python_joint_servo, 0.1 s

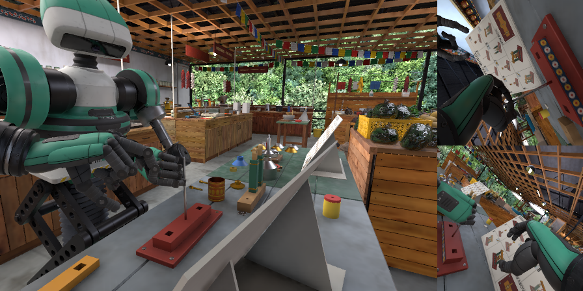R joints -8 58 21 122 108 -47 -44, 460 -241 196, 37 45 -81, 52 62 59, 56, tips 15 12 124, 24 82 125, 6 83 125, -10 40 66, -21 39 60. L joints 39 8 -75 117 -41 -98 -14, 436 -37 144, 72 63 -30, -65 76 3, 0, tips 18 -37 106, 19 -53 108, 7 -45 63, -10 -43 56, -22 -42 51. Torso joints 237. Base. Camera 730 -495 336, -41 89 -19, 91 42 1
right.servo_j([-0.136, 1.005, 0.360, 2.130, 1.890, -0.829, -0.764])
right.gripper.move(0.056)
right.move_thumb(0.015, 0.012, 0.124)
right.move_index(0.024, 0.082, 0.125)
right.move_middle(0.006, 0.083, 0.125)
right.move_ring(-0.010, 0.040, 0.066)
right.move_little(-0.021, 0.039, 0.060)
left.servo_j([0.688, 0.133, -1.316, 2.041, -0.715, -1.703, -0.236])
left.gripper.move(0.000)
left.move_thumb(0.018, -0.037, 0.106)
left.move_index(0.019, -0.053, 0.108)
left.move_middle(0.007, -0.045, 0.063)
left.move_ring(-0.010, -0.043, 0.056)
left.move_little(-0.022, -0.042, 0.051)
torso.move(0.237)
base.move(0.000, 0.000, 0.000)

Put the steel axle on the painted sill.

right.gripper.move(0.057)
right.move_thumb(0.015, 0.011, 0.124)
right.move_index(0.024, 0.083, 0.125)
left.servo_j([0.683, 0.137, -1.321, 2.036, -0.720, -1.696, -0.228])
left.move_thumb(0.018, -0.044, 0.102)
left.move_index(0.020, -0.046, 0.103)
left.move_middle(0.007, -0.044, 0.063)
